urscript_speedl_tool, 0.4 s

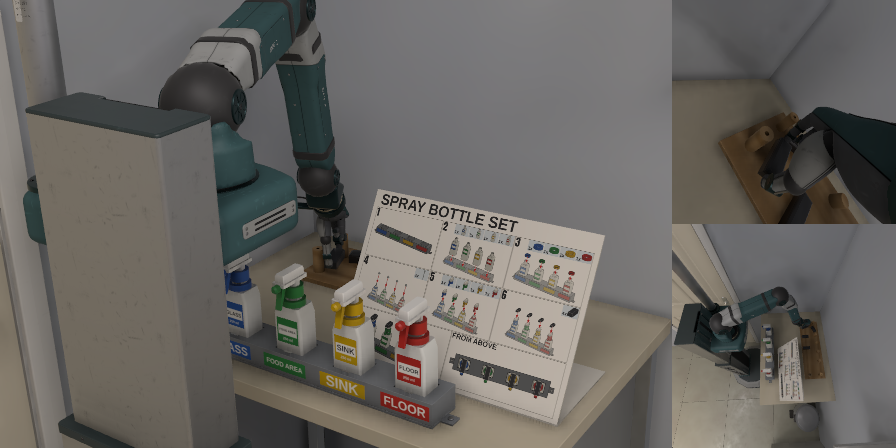R -37 834 1898, 2 100 -1, 28 0 96, 36, tips 15 12 124, 14 84 125, 6 44 66. Base. Camera 889, -1 38 93, 100 4 0

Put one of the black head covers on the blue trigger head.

speedl(in_tool([-0.031, -0.109, -0.237, -0.13, 0.14, 0.26]), a=5)
rq_move(198)
set_thumb([0.000, 0.003, 0.000])
set_index([0.000, 0.000, 0.000])
set_middle([0.000, 0.001, -0.003])
set_base([0.000, 0.000, 0.000])
